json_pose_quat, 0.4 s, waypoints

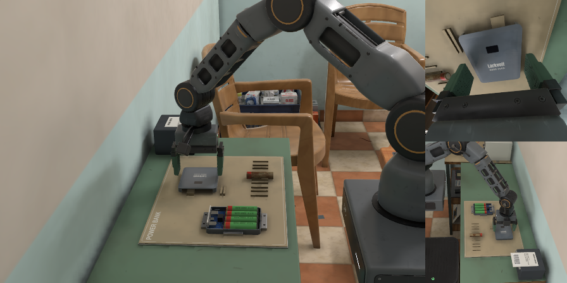R 500 -259 45, 0 0 -100, 100 1 0, 93. Base. Camera 332 907 620, 10 -91 -40, -99 -10 -4
{"arm": {"position": [0.500, -0.259, 0.045], "rotation": [0.001, 0.704, 0.710, 0.000], "gripper": 0.093}, "base": [0.000, 0.000, 0.000]}

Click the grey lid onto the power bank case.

{"arm": {"position": [0.498, -0.260, 0.040], "rotation": [0.000, 0.707, 0.707, -0.002], "gripper": 0.094}, "base": [0.001, 0.000, 0.000]}
